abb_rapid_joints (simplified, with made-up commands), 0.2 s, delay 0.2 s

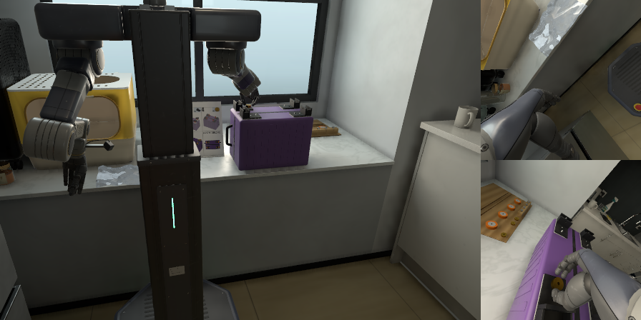R joints 28 68 -48 38 7 -102 100, 601 -459 967, 2 -2 -100, -28 -96 1, 27, tips 13 25 124, 24 67 125, 6 68 125, -10 43 56, -22 42 51. L joints -13 -57 17 129 0 -63 -1, 128 306 812, -44 26 -86, -90 -4 44, 96, tips 15 12 123, 21 -106 124, 4 -106 125, -13 -107 122, -28 -104 102. Torso joints 637. Base. Camera -968 48 1392, 87 -26 -41, -27 -96 3
T_ROB_R: MoveAbsJ [28.3,68.0,-48.2,38.4,6.5,-102.3,100.4], v10, fine, tool0;
T_ROB_R: g_MoveTo 26.8;
T_ROB_R: Set_thumb [13.1,25.3,123.8];
T_ROB_R: Set_index [23.7,66.6,125.2];
T_ROB_R: Set_middle [6.2,67.6,124.8];
T_ROB_R: Set_ring [-10.5,42.7,55.8];
T_ROB_R: Set_little [-22.1,42.1,50.9];
T_ROB_L: MoveAbsJ [-13.0,-57.2,17.2,129.1,0.2,-62.9,-1.3], v10, fine, tool0;
T_ROB_L: g_MoveTo 96.0;
T_ROB_L: Set_thumb [15.1,12.1,123.1];
T_ROB_L: Set_index [21.1,-105.7,124.2];
T_ROB_L: Set_middle [4.0,-106.2,125.3];
T_ROB_L: Set_ring [-12.5,-106.9,121.6];
T_ROB_L: Set_little [-28.1,-104.4,102.2];
Set_torso [636.9];
Set_base [0.0,0.0,0.0];

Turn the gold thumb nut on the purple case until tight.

T_ROB_R: MoveAbsJ [45.5,59.0,-55.7,65.4,12.3,-87.6,67.6], v600, fine, tool0;
T_ROB_R: g_MoveTo 28.7;
T_ROB_R: Set_thumb [14.2,24.7,123.8];
T_ROB_R: Set_index [23.7,68.0,125.2];
T_ROB_R: Set_middle [6.2,67.5,125.4];
T_ROB_R: Set_ring [-10.1,40.7,59.6];
T_ROB_R: Set_little [-21.4,39.5,56.1];
T_ROB_L: MoveAbsJ [-13.0,-57.2,17.2,129.1,0.1,-63.0,-1.2], v10, fine, tool0;
Set_base [-0.1,0.2,0.0];
